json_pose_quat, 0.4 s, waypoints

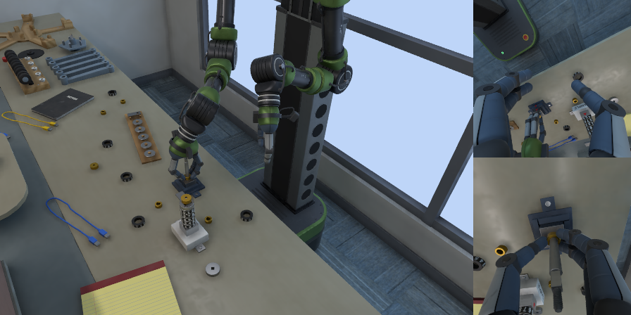R 502 138 51, -2 -2 -100, -100 7 2, 12, tips 0 -15 145, 12 15 146, -12 14 146. L 321 301 172, 0 0 -100, 56 83 0, 61, tips 0 40 145, 12 -39 146, -12 -39 146. Base. Camera 908 947 848, -46 -62 -63, -81 59 1
{"right": {"position": [0.502, 0.138, 0.051], "rotation": [0.014, 0.680, -0.733, -0.001], "gripper": 0.012, "thumb": [0.000, -0.015, 0.145], "index": [0.012, 0.015, 0.146], "middle": [-0.012, 0.014, 0.146]}, "left": {"position": [0.321, 0.301, 0.172], "rotation": [0.001, 0.290, 0.957, -0.001], "gripper": 0.061, "thumb": [0.000, 0.040, 0.145], "index": [0.012, -0.039, 0.146], "middle": [-0.012, -0.039, 0.146]}, "base": [0.000, 0.000, 0.000]}

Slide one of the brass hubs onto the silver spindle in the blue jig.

{"right": {"gripper": 0.038, "thumb": [0.000, -0.035, 0.151], "index": [0.012, 0.035, 0.152], "middle": [-0.012, 0.033, 0.151]}, "left": {"rotation": [0.001, 0.290, 0.957, 0.000]}}
